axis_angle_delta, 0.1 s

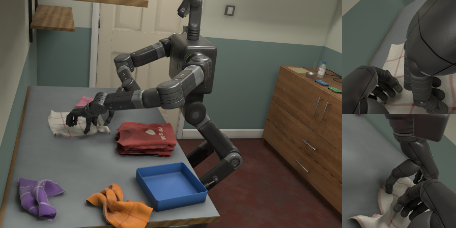R 462 210 31, 24 9 -97, 91 33 26, 36, tips 15 22 125, 21 72 125, 4 72 125, -12 73 121, -28 74 109. L 555 234 21, 12 -14 -98, -63 75 -19, 59, tips 16 -10 123, 21 -84 125, 4 -84 125, -12 -85 121, -27 -87 109. Base. Camera 586 1742 784, -26 -88 -40, -96 23 13

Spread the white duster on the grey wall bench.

right position: 0.3 0.3 -0.5; rotation: 0.78 -0.52 0.37 0.1; thumb: 0.0 0.0 0.0; index: 0.0 0.0 0.0; middle: 0.0 0.0 0.0; ring: -0.1 0.0 0.0; little: -0.1 0.0 0.1
left position: -0.1 0.1 -0.3; rotation: -0.77 -0.51 -0.38 0.1; gripper: 6.1; thumb: -0.1 0.2 0.0; index: 0.0 0.0 0.0; middle: 0.0 0.0 0.0; ring: 0.0 0.0 0.0; little: 0.0 0.1 0.0
base: 0.0 0.0 0.0
